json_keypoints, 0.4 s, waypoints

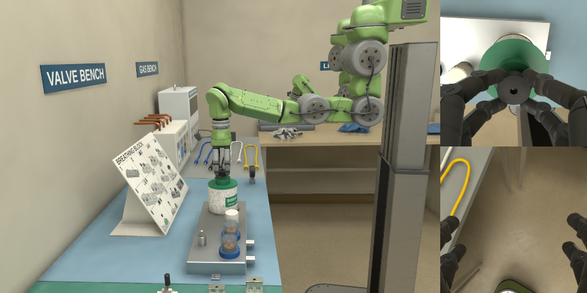R 325 -622 1055, 24 -41 -88, -86 -50 0, 119, tips 19 -68 146, 18 67 147, -18 67 147, -18 -67 146. L 530 305 1037, 0 0 -100, 16 -99 0, 17, tips 19 17 145, 18 -17 146, -18 -15 145, -18 16 145. Base. Camera 286 1389 1407, 22 -94 -25, -98 -21 -3
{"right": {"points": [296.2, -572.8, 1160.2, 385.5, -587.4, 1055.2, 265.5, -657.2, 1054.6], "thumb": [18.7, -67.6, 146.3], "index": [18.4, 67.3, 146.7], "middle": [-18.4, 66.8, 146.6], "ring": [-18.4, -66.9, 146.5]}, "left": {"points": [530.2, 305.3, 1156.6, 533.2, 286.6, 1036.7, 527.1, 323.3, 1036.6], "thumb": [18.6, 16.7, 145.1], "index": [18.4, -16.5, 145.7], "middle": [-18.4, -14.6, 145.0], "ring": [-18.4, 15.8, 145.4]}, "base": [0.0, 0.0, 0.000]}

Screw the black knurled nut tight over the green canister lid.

{"right": {"points": [296.3, -572.9, 1160.0, 385.7, -587.6, 1055.0, 265.6, -657.4, 1054.4], "thumb": [18.7, -67.8, 146.3], "index": [18.4, 67.7, 146.8], "ring": [-18.4, -67.7, 146.4]}, "left": {"points": [529.2, 304.7, 1156.9, 522.8, 297.0, 1036.8, 536.9, 312.7, 1036.9], "thumb": [18.7, 6.5, 142.1], "index": [18.4, 1.5, 138.7], "middle": [-18.4, -0.7, 139.2], "ring": [-18.4, 0.5, 139.3]}}
